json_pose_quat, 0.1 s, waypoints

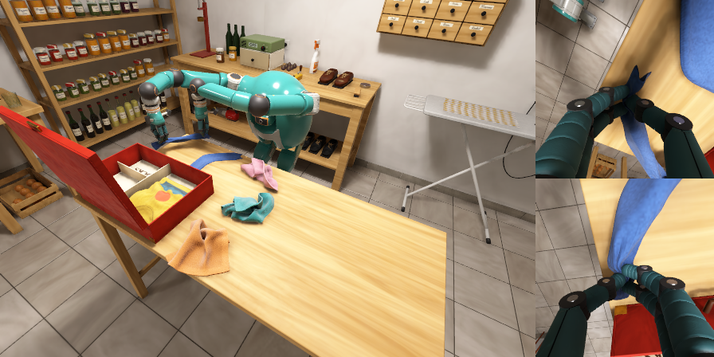R 610 -292 73, -1 1 -100, 7 100 1, 0, tips 0 -8 145, 12 4 146, -12 3 147. L 441 -175 74, -1 0 -100, 89 45 -1, 0, tips 0 9 145, 12 -3 147, -12 -3 146. Base. Camera 1271 660 714, -68 -37 -63, -51 86 5
{"right": {"position": [0.610, -0.292, 0.073], "rotation": [0.004, -0.033, -0.999, -0.006], "gripper": 0.000, "thumb": [0.000, -0.008, 0.145], "index": [0.012, 0.004, 0.146], "middle": [-0.012, 0.003, 0.147]}, "left": {"position": [0.441, -0.175, 0.074], "rotation": [0.002, -0.524, -0.852, 0.002], "gripper": 0.000, "thumb": [0.000, 0.009, 0.145], "index": [0.012, -0.003, 0.147], "middle": [-0.012, -0.003, 0.146]}, "base": [0.000, 0.000, 0.000]}

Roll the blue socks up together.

{"right": {"position": [0.609, -0.280, 0.094], "rotation": [0.000, -0.042, -0.999, -0.010], "thumb": [0.000, 0.019, 0.129], "index": [0.012, -0.016, 0.135], "middle": [-0.012, -0.019, 0.134]}, "left": {"position": [0.435, -0.170, 0.090], "rotation": [0.002, -0.513, -0.859, 0.002], "thumb": [0.000, -0.016, 0.130], "index": [0.012, 0.020, 0.134], "middle": [-0.012, 0.016, 0.135]}, "base": [0.001, 0.000, 0.000]}
